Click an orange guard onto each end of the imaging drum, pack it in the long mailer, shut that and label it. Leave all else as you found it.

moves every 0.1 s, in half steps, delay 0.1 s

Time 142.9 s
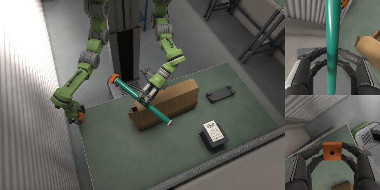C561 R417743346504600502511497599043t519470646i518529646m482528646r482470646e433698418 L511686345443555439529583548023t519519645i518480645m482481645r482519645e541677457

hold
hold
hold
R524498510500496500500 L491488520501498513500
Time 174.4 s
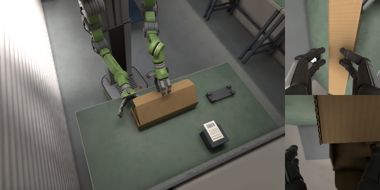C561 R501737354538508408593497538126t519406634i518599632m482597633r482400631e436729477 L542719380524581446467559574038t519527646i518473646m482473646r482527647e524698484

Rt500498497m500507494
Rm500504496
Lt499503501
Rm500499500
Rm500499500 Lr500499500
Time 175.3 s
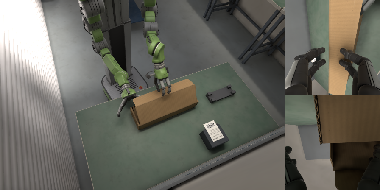C561 R501737354538508408592497538126t519399627i518603628m482601630r482398629e436729477 L542719379524581446467559574038t518527647i518473646m482473647r482526647e524698485

R479502537509486508500t500503502i500499501m500499501r500501501
R478500536511484509500t500506504i500492506m500490506r500509506
R480496526509482508500t500503503i500496502m500497502r500502501
R483492519508478508500t500504503i500496501m500495502r500503501 Lt501502500
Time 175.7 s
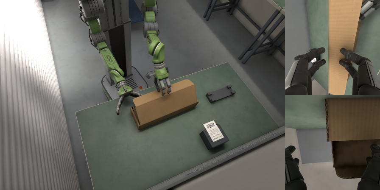C561 R497739360545517413589499546126t519405632i518596633m482594634r482405634e434718483 L542719380524581446467559574039t518528647i518473646m482473646r482527647e524698485

R487492520509474510500t500503503i500498500m500497501r500502500
R500500500500500500500t500503503i500497502r500503501
Rt500500501i500498501m500500501r500500499 Lt500501500
Rt500507504i500486508m500487507r500512507
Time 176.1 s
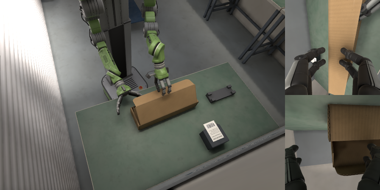C561 R496739362550520416586499551126t519409636i518591635m482590636r482408635e433719485 L542719380524581446467559574040t519528647i518473646m482473647r482527647e524697485

Rt500516507i500473511m500474511r500525511 L499500502t500500501
R497498501t500522509i500465512m500465512r500534513
Rt500495498i500509496m500509496r500493497e501488498 Le501490503
R504498495498500499500m500521491r500482492
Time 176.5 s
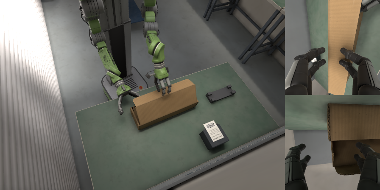C561 R496739362550520416586499551122t519426643i518564647m482564647r482433646e433719485 L542718380524581446467559574039t519528647i518473646m482473646r482527647e524698485

R509502489496502498500 Lt500500499
R500498504500500500500t500495497 L501502503
hold
Ri500501499
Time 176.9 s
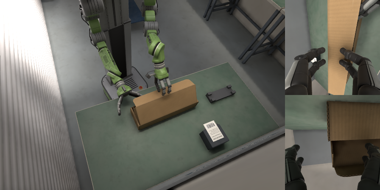C561 R497739361550520415586499551126t519411637i518589637m482589637r482411637e434718484 L542718379524581446467559574038t519527646i518473646m482473646r482527646e524696485

L498500504
R499498502
Re500506500 Lt500502501
hold
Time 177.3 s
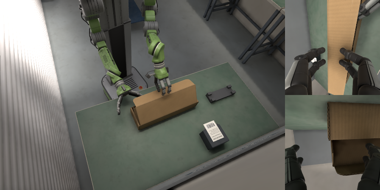C561 R496739362550520415586499551126t519410637i518589637m482589637r482411637e434718485 L542718380524581446467559574038t519526646i518473646m482473646r482527646e523696485

hold
hold
R517498512500496500500
R535498520500490500500
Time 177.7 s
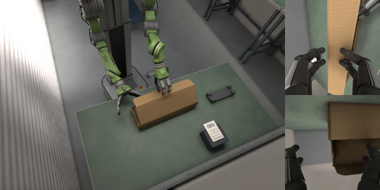C561 R497739362550520416586499551126t519410637i518589637m482589637r482411637e434718485 L542718380524581446467559574037t519526646i518473646m482473647r482527646e524697485

R543500526500488500500
R541500527500490500500 Lt500503501
R519500521500502500500
R498500514499514502500
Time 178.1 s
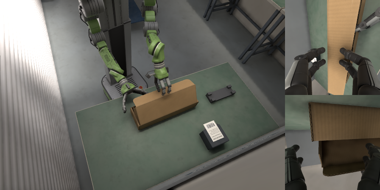C561 R505739367555520419583499556126t519410637i518589637m482589637r482411637e433718484 L542718380524581446467559574038t519526647i518473646m482473647r482527646e524697485

R492500514499520502500
R488498512500524500500
R483496508498526499500
R474496508498524499500
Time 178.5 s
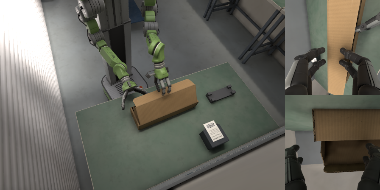C561 R502739369542521412590500543126t519410637i518589637m482589637r482411637e430719486 L542718380524581446467559574038t519527647i518473646m482473647r482527646e524697485

R452496516500520500500
R433498523500518500500
R434500521502516501500
R448498514502512501500
